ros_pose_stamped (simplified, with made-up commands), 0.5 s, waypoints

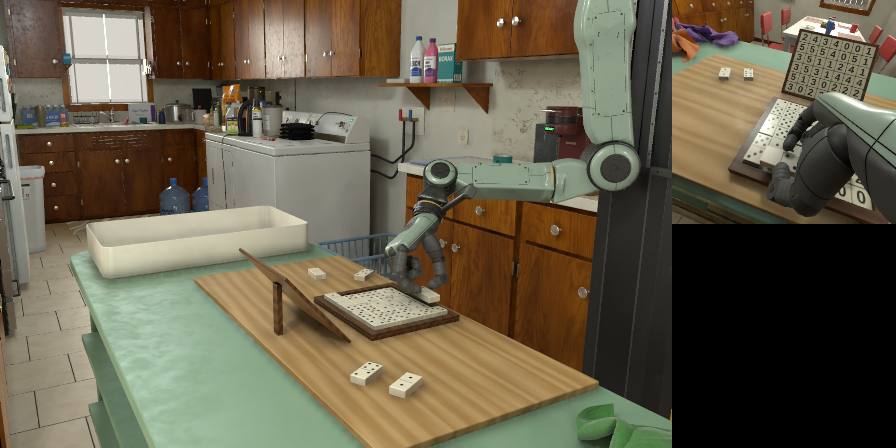R 413 54 50, -14 43 -89, 96 29 -1, 11, tips 23 35 129, 24 75 131, 8 54 76, -14 52 68. Camera 816 1125 446, -20 -95 -22, -98 21 0
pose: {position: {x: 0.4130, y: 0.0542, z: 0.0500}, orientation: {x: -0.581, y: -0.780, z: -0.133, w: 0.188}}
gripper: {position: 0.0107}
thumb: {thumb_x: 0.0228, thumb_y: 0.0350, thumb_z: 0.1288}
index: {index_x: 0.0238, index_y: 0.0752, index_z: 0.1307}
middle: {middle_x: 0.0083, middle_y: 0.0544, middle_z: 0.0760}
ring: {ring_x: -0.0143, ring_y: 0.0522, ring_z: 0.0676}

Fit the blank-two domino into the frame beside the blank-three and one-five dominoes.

pose: {position: {x: 0.4128, y: 0.0513, z: 0.0411}, orientation: {x: -0.567, y: -0.792, z: -0.130, w: 0.184}}
gripper: {position: 0.0000}
thumb: {thumb_x: 0.0230, thumb_y: 0.0390, thumb_z: 0.1268}
index: {index_x: 0.0246, index_y: 0.0699, index_z: 0.1285}
middle: {middle_x: 0.0083, middle_y: 0.0545, middle_z: 0.0761}
ring: {ring_x: -0.0143, ring_y: 0.0523, ring_z: 0.0676}
